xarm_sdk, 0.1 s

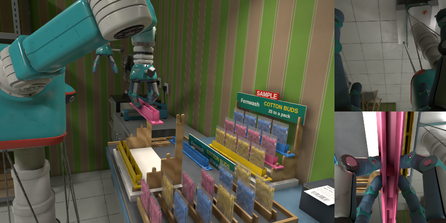R 351 -261 239, 0 -1 -100, -64 77 -1, 25, tips 0 -19 122, 20 0 122, 0 19 122, -20 0 122. L 332 269 322, 0 -1 -100, 62 -78 0, 126, tips 0 73 123, 73 0 123, 0 -73 123, -73 0 123. Base. Camera 108 -936 372, 43 88 -21, 90 -43 3
right.set_servo_cartesian([351.1, -261.3, 239.5, -179.5, -0.3, -140.4])
right.set_gripper_position(168)
right.move_thumb(0.0, -19.1, 121.9)
right.move_index(19.8, 0.0, 122.0)
right.move_middle(0.0, 19.2, 122.3)
right.move_ring(-19.6, 0.0, 122.1)
left.set_servo_cartesian([332.3, 268.7, 321.7, 179.8, 0.2, 38.3])
left.set_gripper_position(850)
left.move_thumb(0.0, 72.7, 123.1)
left.move_index(72.8, 0.0, 123.1)
left.move_middle(0.0, -72.8, 123.1)
left.move_ring(-72.8, 0.0, 123.1)
base.move(0.0, 0.0, 0.0)

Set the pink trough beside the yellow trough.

right.set_servo_cartesian([346.5, -261.2, 203.4, -179.6, -0.4, -140.4])
right.set_gripper_position(67)
right.move_thumb(0.0, -9.9, 117.7)
right.move_index(7.2, 0.0, 116.1)
right.move_middle(0.0, 5.9, 116.2)
right.move_ring(-6.1, 0.0, 116.0)
left.set_servo_cartesian([332.4, 268.9, 321.4, 179.8, 0.2, 38.4])
base.move(0.2, 0.0, 0.0)
